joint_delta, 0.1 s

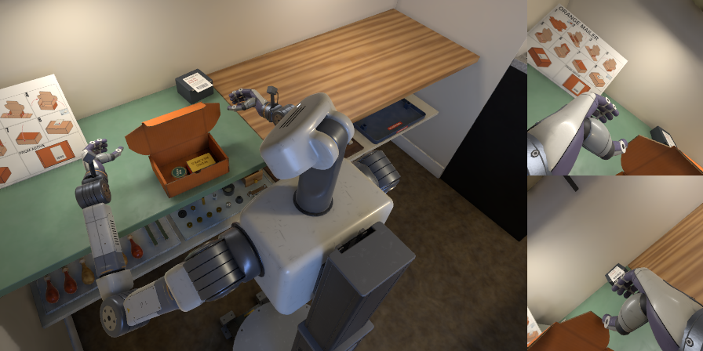R joints 20 10 -1 109 24 -51 72, 665 -174 1026, 59 77 -26, 79 -61 0, 47, tips 15 16 124, 21 78 125, 4 78 125, -12 79 122, -27 80 109. L joints 25 36 -9 98 51 -38 71, 684 259 1026, 51 -82 -26, -85 -53 0, 46, tips 14 -16 124, 21 -77 125, 4 -78 125, -12 -78 122, -27 -80 109. Torso joints 683. Base. Camera -243 343 1873, 51 -38 -77, -57 -82 3

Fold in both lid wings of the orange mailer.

R501499500499498500499501t500500500i500500500r500500500l500500500 L497497502503492503503500t500500500i500500500m500500500r500500500l500500500 B500500500
